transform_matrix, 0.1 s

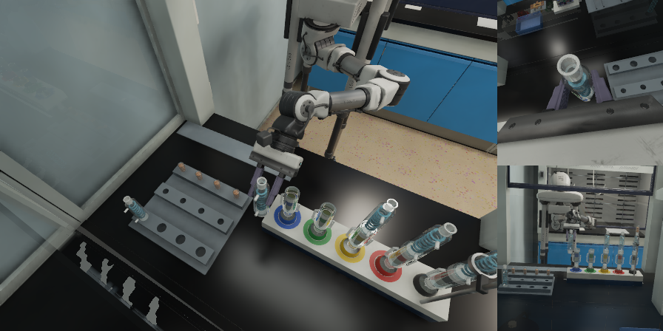R 925 127 333, 77 0 -64, 0 -100 0, 37. Base. Camera 1169 265 862, -47 -32 -82, -51 86 -4
matrix: 0.638 0.002 0.770 0.925 -0.002 -1.000 0.004 0.127 0.770 -0.004 -0.638 0.333; gripper: 0.037
base: 0.000 0.000 0.000

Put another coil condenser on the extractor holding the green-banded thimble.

matrix: 0.640 0.003 0.768 0.897 -0.001 -1.000 0.005 0.177 0.768 -0.004 -0.640 0.348; gripper: 0.032
